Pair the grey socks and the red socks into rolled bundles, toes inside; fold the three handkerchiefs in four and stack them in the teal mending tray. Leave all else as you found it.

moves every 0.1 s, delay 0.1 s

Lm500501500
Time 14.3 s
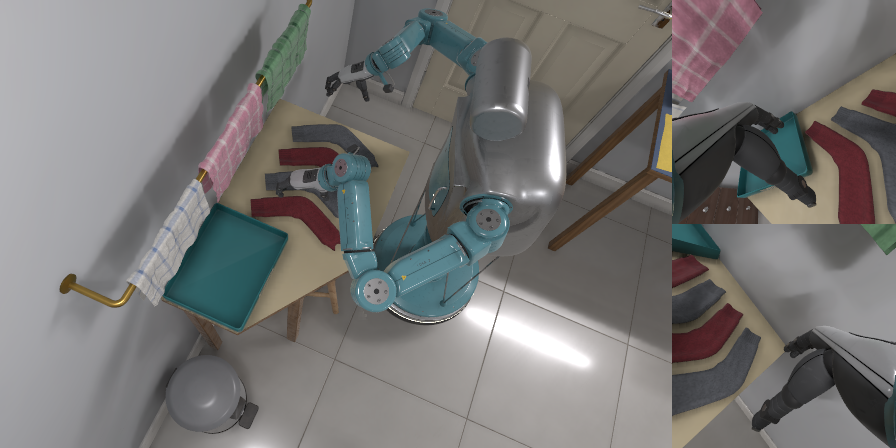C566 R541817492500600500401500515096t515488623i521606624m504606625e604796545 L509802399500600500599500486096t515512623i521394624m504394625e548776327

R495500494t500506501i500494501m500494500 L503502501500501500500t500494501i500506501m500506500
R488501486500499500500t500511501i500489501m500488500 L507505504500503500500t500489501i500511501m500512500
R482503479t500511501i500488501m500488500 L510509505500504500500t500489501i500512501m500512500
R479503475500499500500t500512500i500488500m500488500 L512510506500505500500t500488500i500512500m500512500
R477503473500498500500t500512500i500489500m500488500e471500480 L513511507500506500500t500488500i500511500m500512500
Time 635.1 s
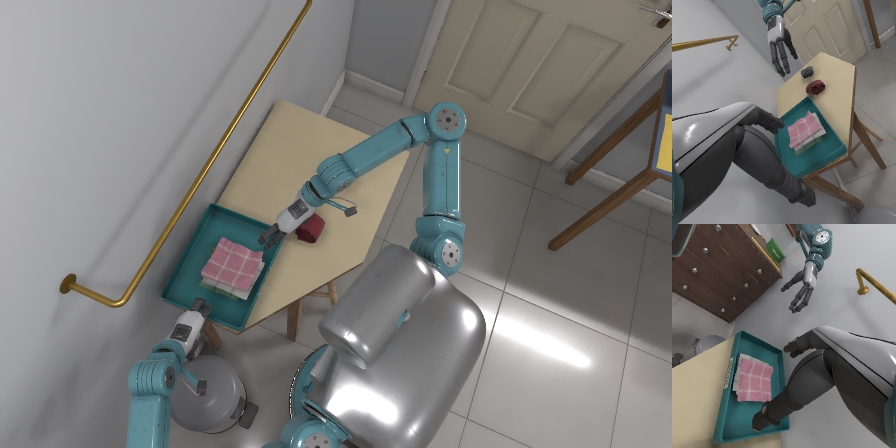C566 R497796369478598504425486436096t515488623i521605624m504607626e587745418 L450798307503599514478514403096t515512623i522395625m504394626e449759207

hold
hold
hold
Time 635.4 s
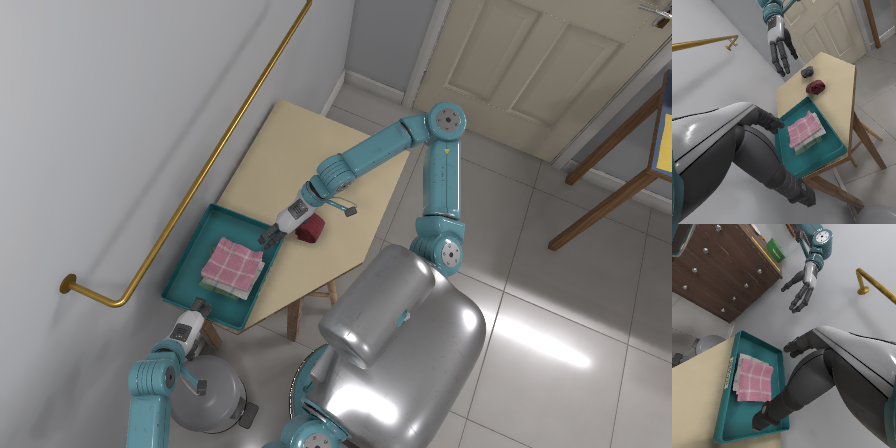C566 R497796369478598504425486436096t515488623i521605624m504607626e587746418 L450798307503599513478514403096t515512623i522395625m504394626e449759207

hold
hold
hold
hold
hold
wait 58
done
